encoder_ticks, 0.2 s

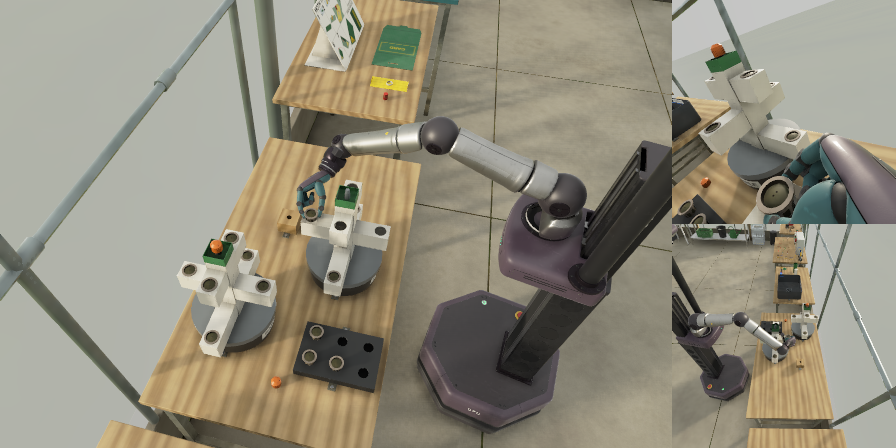R joints -2 76 -13 48 -97 -73 128, 704 173 249, -40 70 -59, 87 50 0, 16, tips 16 26 124, 15 69 125, 7 44 66, -10 42 59, -22 41 53. Torso joints 708. Base. Camera 270 1004 1359, 24 -58 -78, -91 -41 2
2024,2914,1896,2590,943,1220,3508,16,16,26,124,15,69,125,7,44,66,-10,42,59,-22,41,53,708,0,0,2048

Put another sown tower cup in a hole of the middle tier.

2025,2913,1896,2591,944,1220,3507,17,16,24,124,15,71,125,7,44,68,-10,41,60,-22,41,55,708,0,0,2048
